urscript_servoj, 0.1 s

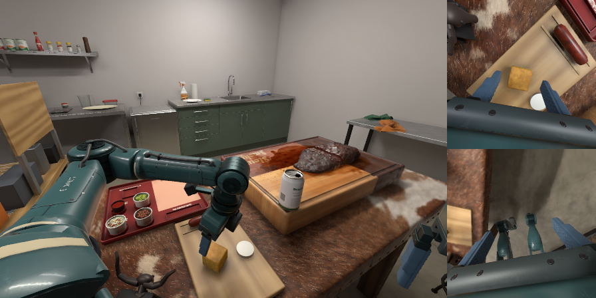R joints 104 35 -81 110 -73 102 -102, 389 -107 230, 0 0 -100, 0 -100 0, 110. L joints 92 61 -93 125 86 -103 161, 360 286 100, -4 26 -97, 99 14 -1, 75. Torso joints 354. Base. Camera 103 56 494, 73 56 -39, 61 -80 0
servoj([1.8146, 0.6028, -1.4183, 1.9123, -1.2790, 1.7721, -1.7871]) # right
rq_move(0) # right
servoj([1.6048, 1.0695, -1.6240, 2.1741, 1.4924, -1.7932, 2.8103]) # left
rq_move(82) # left
set_torso([0.354])
set_base([0.000, 0.000, 0.0000])

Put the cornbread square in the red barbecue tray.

servoj([1.6048, 1.0733, -1.6225, 2.1767, 1.4927, -1.7911, 2.8076]) # left
set_base([0.000, 0.000, -0.0002])
